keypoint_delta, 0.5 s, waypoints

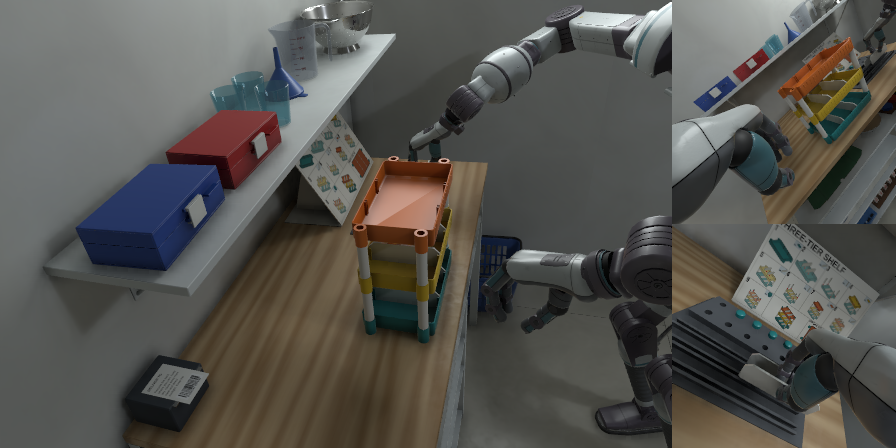R 195 807 1460, 0 100 1, -95 0 32, 0, tips 21 49 152, 33 68 155, 9 68 154. L 222 611 601, -23 97 11, 76 25 -61, 20, tips 22 -38 153, 34 -78 154, 9 -78 154. Base. Camera 883, -6 55 83, 99 12 0

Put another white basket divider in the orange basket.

R499489499501500500501500500t502516494i498491497m499492497 L500500500504502498497499504t500500500i500500500m500500500 B500500500
